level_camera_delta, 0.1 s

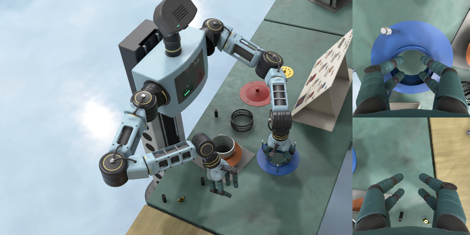R 19 1340 831, 33 91 -24, -57 0 -82, 30, tips 18 -23 131, 19 23 131, -19 23 131, -19 -23 131. L 229 1401 999, 1 100 0, -87 1 49, 32, tips 19 26 130, 19 -22 129, -19 -22 129, -19 25 130. Base. Camera 2292, -9 74 66, 99 13 0

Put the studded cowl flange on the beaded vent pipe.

R500500500500500500501t500500500i500501500m500500500r500500500 L473488511500523501580t505539497i500447493m500446493r500551492 B500500500
